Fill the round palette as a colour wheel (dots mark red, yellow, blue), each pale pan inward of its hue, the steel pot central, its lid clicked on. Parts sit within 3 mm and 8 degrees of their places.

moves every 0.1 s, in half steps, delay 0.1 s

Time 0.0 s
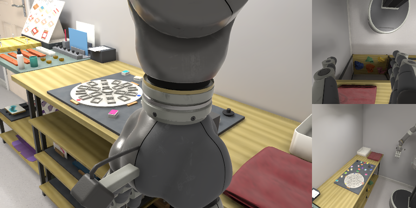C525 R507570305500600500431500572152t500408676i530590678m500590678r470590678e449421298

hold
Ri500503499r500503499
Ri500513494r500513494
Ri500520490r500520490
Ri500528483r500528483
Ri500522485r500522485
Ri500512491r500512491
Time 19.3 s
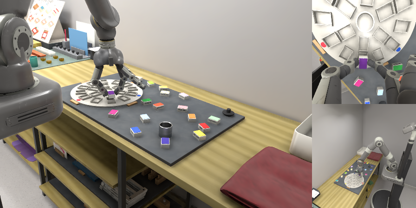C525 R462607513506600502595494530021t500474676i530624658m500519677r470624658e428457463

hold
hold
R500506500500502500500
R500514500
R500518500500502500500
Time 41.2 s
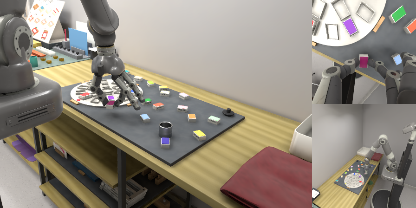C525 R464603489507600503597494476021t500476676i530606671m500520677r470605671e424449451

R447486572i500492504
R442498581i500495502r500494503
R446510575i500497501r500494503
R456520559i500496501
R471522537
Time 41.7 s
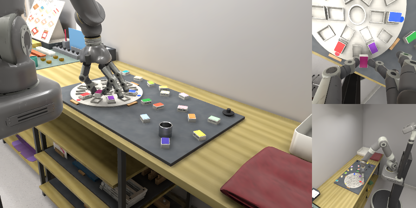C525 R450604508507600502597493476021t500476676i530597675m500520677r470596676e414454459

R483518521
R493510510
hold
hold
hold
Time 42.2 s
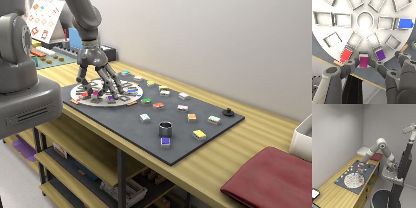C525 R447606511507600502597494476021t500476676i530594676m500520677r470595676e413456462

hold
hold
R502508499500498500500
R503516501
R501518502
R498514501
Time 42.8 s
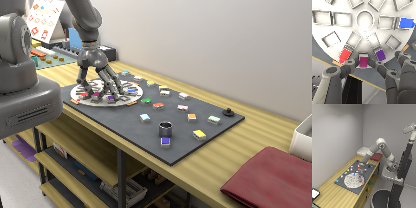C525 R448609511507600502597494477021t500476676i530594676m500520677r470595676e414457464

R499512498
R502508499
R502504499
hold
hold
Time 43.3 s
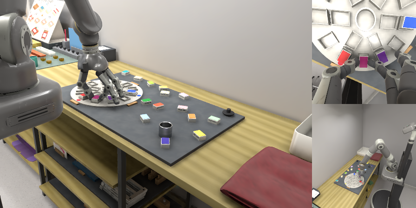C525 R448611511507600503597494477021t500476676i530594676m500520677r470595676e415458466

Rt500504499m500493498
R500498500t500499500m500499500
Rt500498500m500501500
R500498500t500497500m500503500
R500494500t500497500m500504500
R500488500t500494500i500509496m500508500r500508496
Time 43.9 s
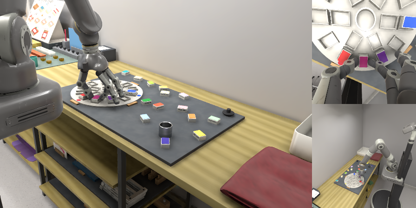C525 R448611511507600503597494477026t500473676i530594676m500522678r470595676e415458465

R504478494t500495500i500519490r500517491
R513466485500498500500i500518490r500520488
R526464471500496500500i500516489r500519487
R542468453500496500500i500513491m500501500r500513490
R556476438500496500500i500510493r500509492
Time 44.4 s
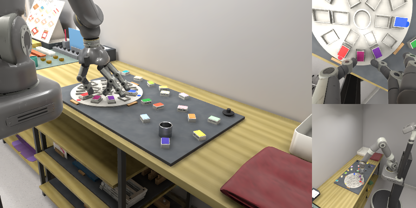C525 R452603506507600503597494479038t500468676i530615664m500530678r470617663e417452456

R564484428500494500500i500506495r500505495
R569492423498494501500i500502498r500503497
R569496423498494501500i500502498
R571498423500494500500r500501499
R570500421500496500500
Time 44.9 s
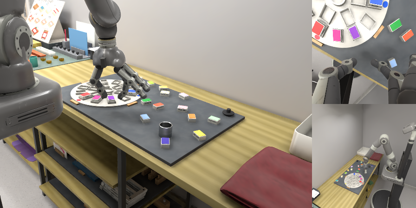C525 R470600486506600504599494484039t500468676i530624658m500530678r470624657e428447445

R570500421499496498500r500501500
R570500421499494498500
R571500423497494499500
R570502421497494499500
R571502423500494500500
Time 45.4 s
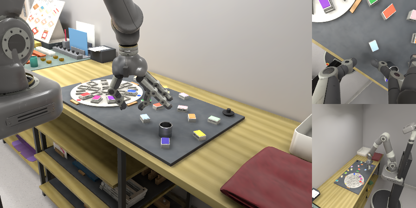C525 R490600464506600504599494490039t500468676i530624657m500530678r470625657e440447437

R571502423500496500500
R567508424499496498500
R562514428499494498500
R554520439499494498500
R542524453499496498500
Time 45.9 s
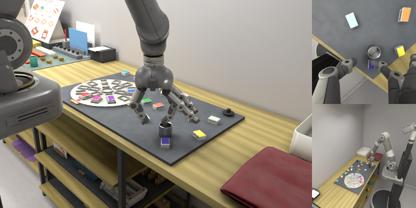C525 R509602443506600504600494495039t500468676i530624657m500530678r470625657e454450431

R527522468
R516518482500498500500
R508510492
hold
hold
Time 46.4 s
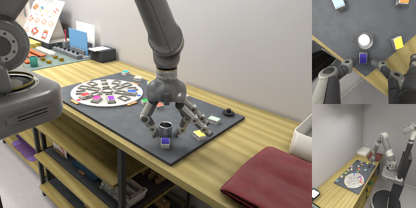C525 R515607436506600505600494497039t500468676i530624657m500530678r470625657e460453430

hold
R499514498t500504500m500496500
R497528499t500505500m500495500
R498530501t500505500m500495500
R500520500t500505500m500495500
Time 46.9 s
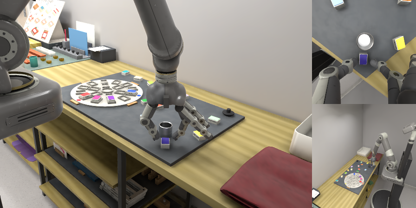C525 R514611437506600504600494497032t500471676i530624657m500526678r470625657e464455431

R500510500t500505500m500495500
R500504500t500502499m500497499
Rt500505499i500497503m500493498r500498502
Rt500508498i500493506m500488496r500494505
Rt500510497m500486495r500490508
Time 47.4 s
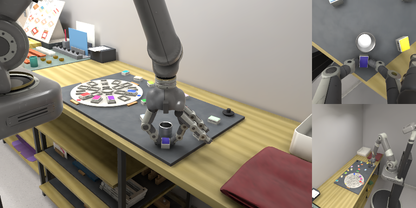C525 R514613437506600504600494497023t500475676i530624658m500521677r470624658e465456431

Ri500492506
R500496500t500509497i500492506m500486495r500492506
R500478500i500492506r500492505
R498456501i500492505r500492505
R493440510500496500500i500492505r500492505
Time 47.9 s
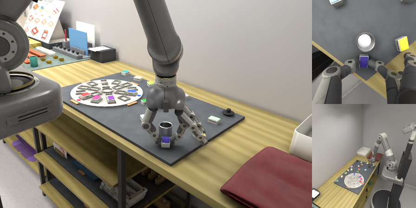C525 R514610437506600504600494497021t500476675i530611668m500521677r470610668e461453430

R488436523498490501500i500492505r500492505
R479442542498484501500i500492505r500492505
R472452561500480500500r500493504
R464466575500478500500
R458480587498476501500
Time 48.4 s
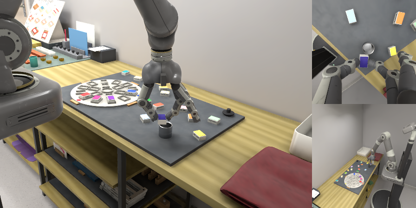C525 R509594448506600505599493511021t500476675i530600674m500521677r470599675e445446430

R455490595498474501500
R456494598500474500500
R454496597503474501500
R454498597503476501500
R454500597500476500500
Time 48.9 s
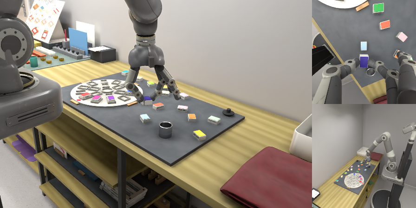C525 R496592474505600506594494534021t500476675i530599675m500521677r470598675e440447436

R452502598500476500500
R454502597501476502500
R455506596501474502500
R456516594503474501500
R458528587502476499500
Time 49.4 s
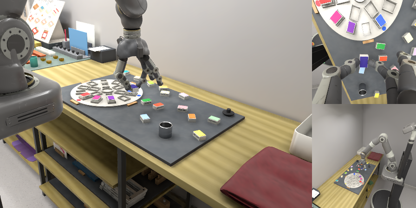C525 R483593502503600506583494556021t500477675i530599675m500521677r470598675e438451448

R465540575502476499500
R471548559503478501500
R482546539503484501500
R490538522502490499500
R497522508502496499500
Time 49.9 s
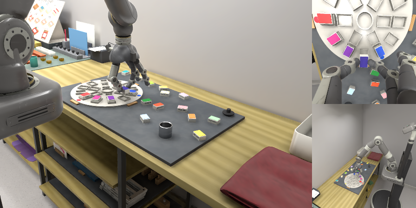C525 R474605519501600507570494571021t500476675i530599675m500521677r470598675e441459461

hold
hold
hold
R500502500500498500500
R502506499500496500500
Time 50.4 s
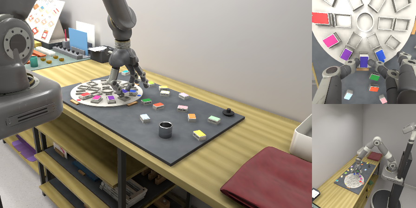C525 R474606519501600507569494572021t500476675i530599675m500521677r470598675e442460462

R502510499
R500514500
R500516500
R500514500
R502508499
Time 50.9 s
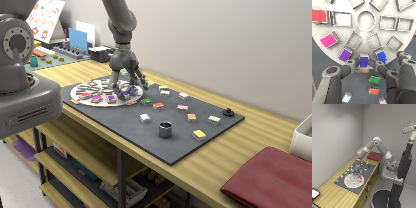C525 R474610519501600507568494573021t500476675i530599675m500521677r470598675e443462463

R501504497
R501502497
hold
hold
Rt500505498m500493498
R500498500t500500499m500499500
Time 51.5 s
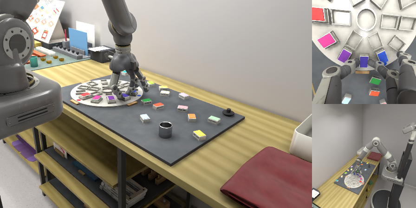C525 R474611519501600507568494573021t500476675i530599675m500521677r470598675e444462464

Rt500498500m500501500
R500498500t500497500m500503500
R500494500t500496500m500504499
R502488499t500493500i500507496m500507500r500508496
R506476493500502500500i500514491r500515491
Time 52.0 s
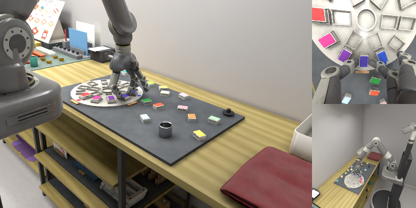C525 R475610519501600507568494573028t500473675i530600675m500524677r470598675e443461463

R511468486i500514491r500515490
R525464473497506499500i500514490r500513491
R543468459497508499500i500513490m500501500r500513490
R556476444499510498500i500510492r500510492
R567484433499510498500r500507494
